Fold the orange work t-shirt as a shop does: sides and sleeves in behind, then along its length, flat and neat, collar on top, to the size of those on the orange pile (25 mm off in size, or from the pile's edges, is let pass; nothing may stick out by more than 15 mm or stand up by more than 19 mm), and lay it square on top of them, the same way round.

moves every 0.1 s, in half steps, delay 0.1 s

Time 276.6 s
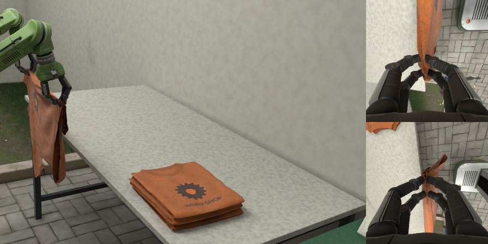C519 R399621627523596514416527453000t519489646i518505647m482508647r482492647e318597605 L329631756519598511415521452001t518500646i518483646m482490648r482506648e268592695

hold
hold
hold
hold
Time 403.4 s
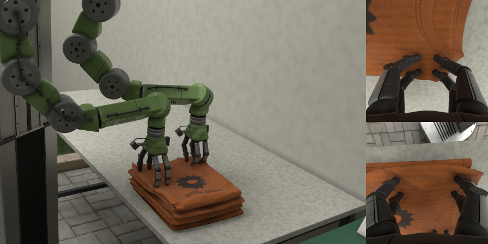C519 R488670590500600500448500586111t519437646i518563647m482563647r482437647e419607554 L524669624500600500448500586024t518520646i518480647m482480647r482520646e447602628

R491500496500498500500 L491498496
R493500496500498500500 L493498496500498500500
R493500496 L493500496
R495500497500498500500m500500499
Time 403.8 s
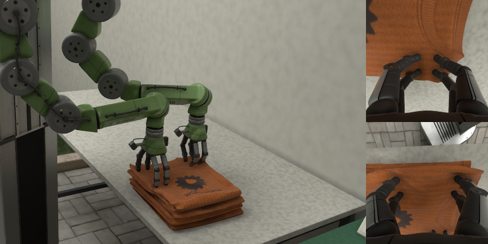C519 R487670590500600500447500585111t519437646i518563647m482563647r482437647e418607553 L523669624500600500447500585024t518520646i518480647m482480647r482520646e446602628

L495498497
Rt499501501i500500499
hold
hold
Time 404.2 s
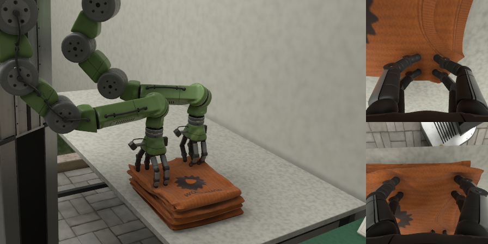C519 R487670589500600500446500584110t518437647i518563646m482563646r482437647e418607553 L523669623500600500447500585024t518520646i518480647m482480647r482520646e446602628

R498496499i500499500 L498496499
R498494499 L498494499
R498490499m500500501 L498488499
R496484499 L498482500
R496478499t501500499 L498476500
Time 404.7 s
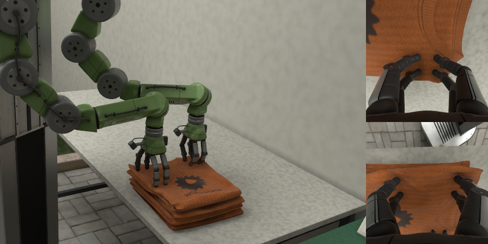C519 R487669589500600500446500584110t518437647i518563646m482563646r482437647e418607553 L523668623500600500447500585024t518520646i518480647m482480647r482520646e446601628

R498472500 L498474500
R500468500i500500501 L500468498
R500464498 L501464498
R503458497 L509458496
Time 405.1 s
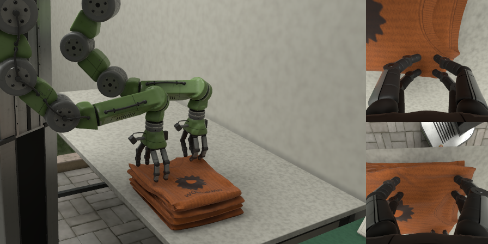C519 R486663589500600500446500584109t519437646i518563646m482563647r482437647e418606553 L523662623500600500447500585024t518520646i518480647m482480647r482520646e446599628

R507456496500502500500 L517456492
R513456495 L524456490
R515458492500502500500 L528458487
R515462492500502500500 L532462486500502500500
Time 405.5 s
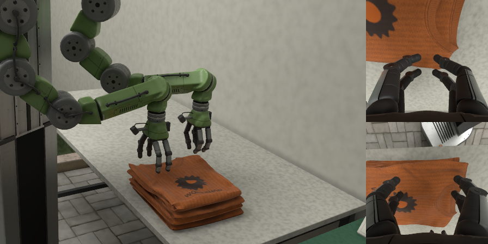C519 R489654589500600500447500585109t519437646i518563647m482563647r482437647e421603554 L527653622500600500447500585024t518520646i518480647m482480647r482520646e451595627

R515466492 L532466486
R517468494500502500500 L532470486
R517470494500502500500 L532470486
R517472492 L533472484
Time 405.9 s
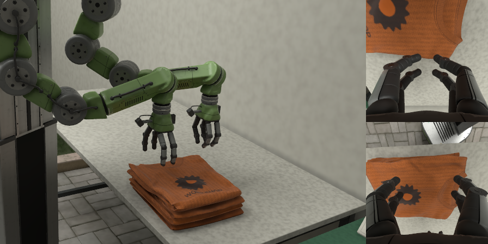C519 R493647587500600500448500585109t519437646i518563647m482563647r482437647e425600555 L534647619500600500448500585024t518520646i518480647m482480647r482520646e459592626

R518474491500502500500 L535474483500502500500
R517476492 L535478483
R517480492 L533482484
R513486493 L529486485
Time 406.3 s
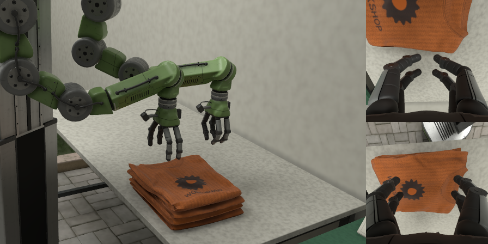C519 R497642586500600500449500586109t519437646i518563647m482563647r482437647e428597555 L542642616499600500449499586024t518520646i518480647m482480647r482520646e467588624

R511488495 L523488486
R509492496 L518490489
R507492496 L515492492500502498500
L509496494
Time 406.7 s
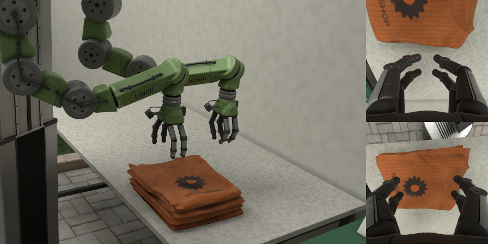C519 R500640585500600500449500586109t519437646i518563647m482563647r482437647e431595556 L548640613499600500449500586024t518520646i518480647m482480647r482520646e472586623

R500496498 L503498495
hold
hold
hold
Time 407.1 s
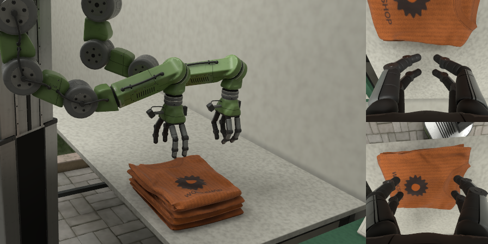C519 R500640584500600500449500586109t519437646i518563647m482563647r482437647e431595556 L549640613500600500450500586024t518520646i518480647m482480647r482520646e473586623

R495498497
R491500496500500498500 L498498500
R484500492501498498500
R477500489501496496500
R469500485501496496500
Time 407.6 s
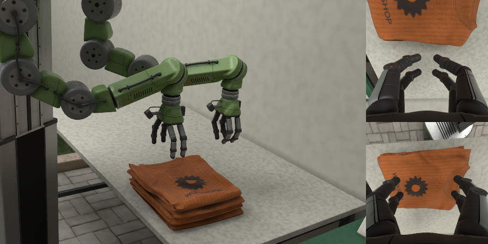C519 R498640583502600501448500585109t519437646i518563647m482563647r482437647e427597554 L549640613500600500449500586024t518520646i518480647m482480647r482520646e473586623

R465504482501496496500
R460508479503494495500
R453510477502490493500
R449514478502488491500
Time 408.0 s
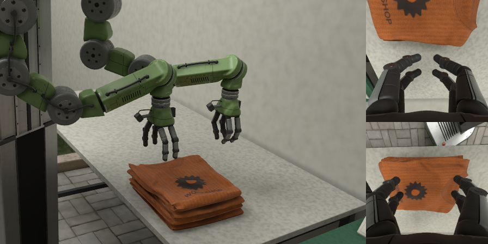C519 R490641579506600503444501583109t519437646i518563647m482563647r482437647e418601550 L549640613500600500450500586024t518520646i518480647m482480647r482520646e473586623

R447520478502488491500
R449522478502488491500
R452524479502486491500
R452528481502486491500
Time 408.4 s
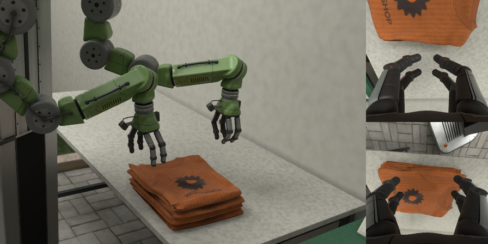C519 R480646575512599505436504577109t519437646i518563647m482563647r482437647e404606544 L549640613500600500450500586024t518520646i518480647m482480647r482520646e473586623

R453532483501484489500
R453536487501482489500
R454542489501482489500
R459550492501484489500
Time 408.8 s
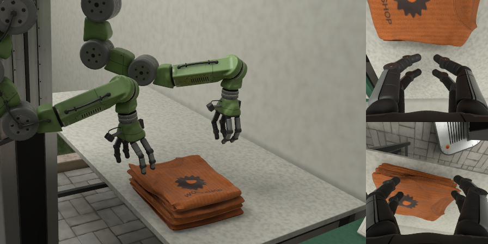C519 R471653572519598508428508569109t519437646i518563647m482563647r482437647e389609538 L549640613500600500449500586024t518520646i518480647m482480647r482520646e473586623

R464552495501484489500
R472552497500486490500
R481552497500488490500
R487552499500490492500
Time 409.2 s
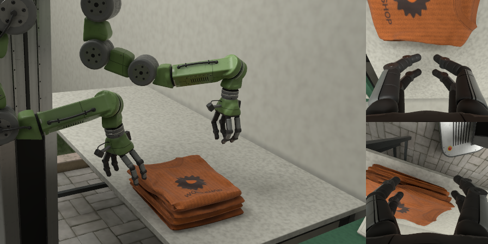C519 R465665571525596510422514561109t519437646i518563647m482563647r482437647e379611534 L549640613500600500450500586024t518520646i518480647m482480647r482520646e473586623

R490548500501492494500
R494542499499494494500
R494536499499494494500
R496530501
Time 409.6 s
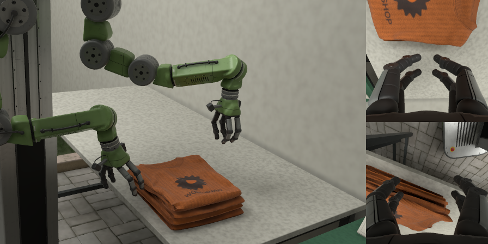C519 R464674571528595511419517557109t519437646i518563647m482563647r482437647e376612532 L549640613500600500450500586024t518520646i518480647m482480647r482520646e473586623

R496524501500498498500
R498514499
R498510499
hold
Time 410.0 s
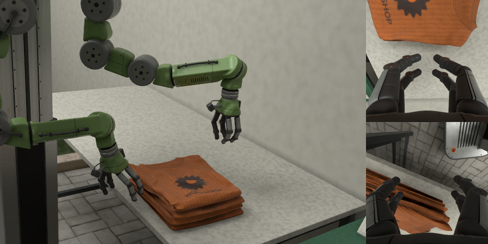C519 R464678571529595511419518556109t519437646i518563647m482563647r482437647e376612532 L549640613500600500450500586024t518520646i518480647m482480647r482520646e473586623

hold
hold
hold
B499501500
B492505500
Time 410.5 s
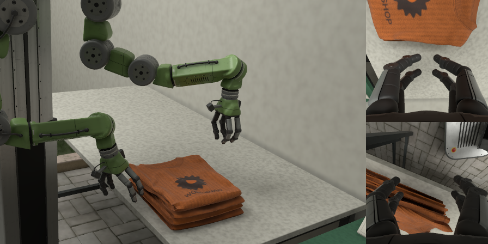C519 R464678571529595511419518556109t519437646i518563647m482563647r482437647e376612532 L549640613500600500450500586024t518520646i518480647m482480647r482520646e473586623

B480513500
B469521500
B466523500
B472519500
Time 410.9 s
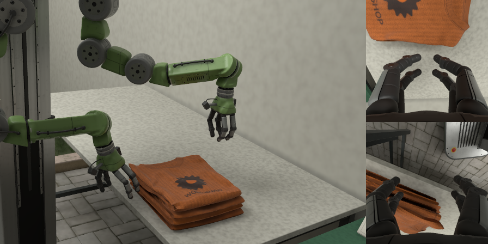C519 R458678582529595511419518556109t519437646i518563647m482563647r482437647e369612543 L542640623500600500450500586024t518520646i518480647m482480647r482520646e466586634

B485510501
hold
hold
hold
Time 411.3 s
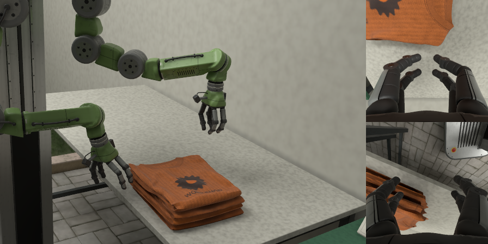C519 R455678587529595511419518556109t519437646i518563647m482563647r482437647e367612548 L539639629500600500449500586024t518520646i518480647m482480647r482520646e464586638

hold
R492496510500498498500
hold
hold
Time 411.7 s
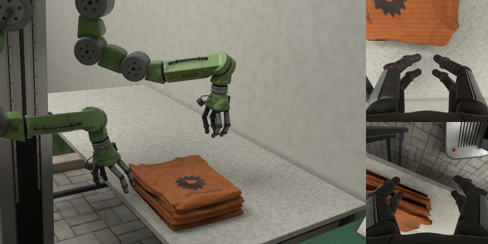C519 R455678586529595512419518555109t519437646i518563647m482563647r482437647e367612547 L540640628500600500449500586024t518520646i518480647m482480647r482520646e464586638

hold
hold
hold
Rt500505500i500496499m500496499r500505500 L499500496
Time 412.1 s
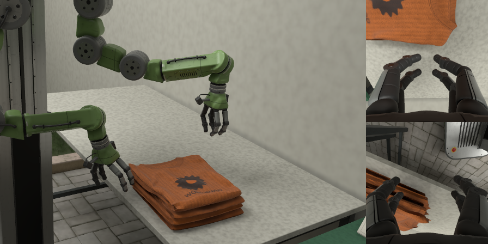C519 R455678586529595512419518555109t519437646i518563647m482563647r482437647e367612547 L540640628500600500449500586024t518520646i518480647m482480647r482520646e464586638

R496498501500502500500t500511500i500490499m500490499r500511500 L497500503
R495498503500504500500t500511500i500489500m500489500r500512500 L496502507500498500500
R497498503502504501500t500508500i500488500m500488500r500512500 L496506507
R498498500502504501500t500505500i500487500m500487500r500512500 L498510507500498500500
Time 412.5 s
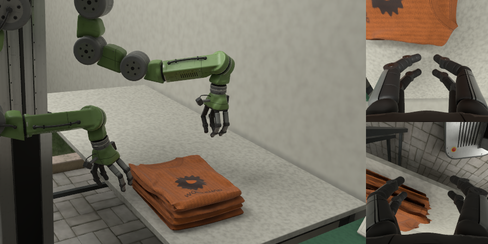C519 R455678587529595512420517557087t519448646i518552647m482552646r482449646e367612547 L540641629500600500449500586024t518520646i518480647m482480647r482520646e464586638

R500498500502506501500t500504500i500488500m500488500r500512500 L501514506
R500498500502508501500t500505500i500488500m500488500r500512500 L502516508500496500500
R502498500503508503500t500507500i500488500m500488500r500512500 L500518508
R500496502503510503500t500508500i500488500m500488500r500512500 L498520511502496500500
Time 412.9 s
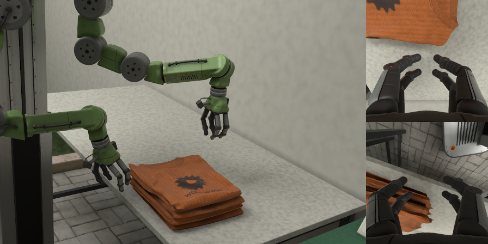C519 R456678586528595512422515561067t519454646i518538647m482538646r482462647e368612547 L541644630499600500447500585024t518520646i518480647m482480647r482520646e465588639

R501494504503512503500t500509500i500488500m500488500r500512500 L499522513501496498500
R500494502503512503500t500511500i500488500m500488500r500512500 L501522512500496498500
R502496501503512505500t500512500i500489500m500489500r500511500 L499526513500496500500
R502496501503512505500t500512500i500495500m500495500r500505500 L498524511500496500500
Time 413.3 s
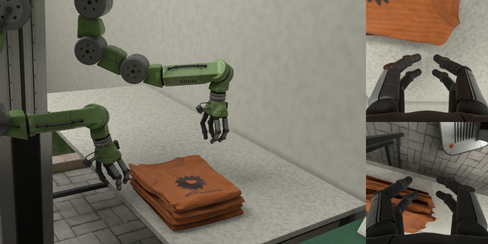C519 R456677587526596512428511568041t519467646i518524647m482524647r482476647e370612548 L541649633500600500444500583024t518520646i518480647m482480647r482520646e465590640

R502496501503514505500t500512500i500496500m500496500r500504500 L498526509500496500500
R502494501501514506500t500502500i500496499m500496499r500505499 L498526507500496498500
R503494503501514506500t500508497i500483494m500482494r500517494 L495526505500496500500
R503494503503514505500t500503500i500499500m500499500r500501500 L494526508500494500500
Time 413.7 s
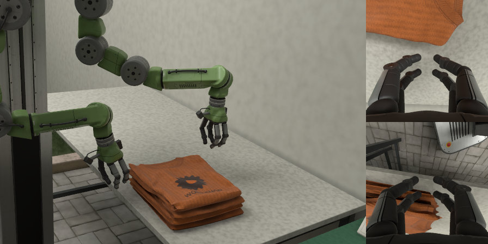C519 R457676588523597511434507575026t519476646i518517645m482518645r482483645e372613549 L541655635499600500442500581024t518520646i518480647m482480647r482520646e464592640

R503494503504516507500t500508499i500493498m500493498r500507498 L494526508
R505492505504518507500t500514496i500485494m500485494r500515494 L495526505500496498500
R505492505502518508500t500500501i500506502m500506502r500494502 L495526505500496498500
R505492505502518508500m500509503 L495526505502496500500
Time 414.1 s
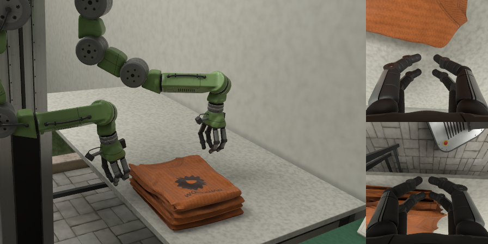C519 R458675589519598511444502583002t519488643i518506642m482507642r482493642e375613551 L540661636500600500439500579024t518520646i518480647m482480647r482520646e463594641

R505492505502516508500 L495526505
R507492504501514506500 L497524503500498500500
R505494505501510504500 L496520501
R505496505501508504500 L496516499
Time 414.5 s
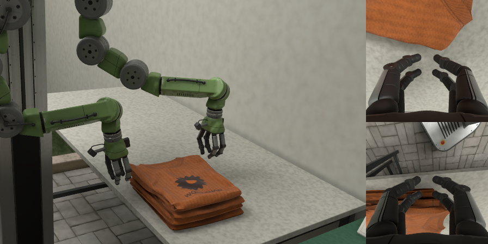C519 R460673590516598510453499588024t519480647i518520647m482519646r482480647e379613553 L540667637499600500438499578024t518520646i518480647m482480647r482520646e464595641

R505496505500506502500 L493514498
R503496503500506500500 L493510496
R503498503500504500500 L493508496
L495504497
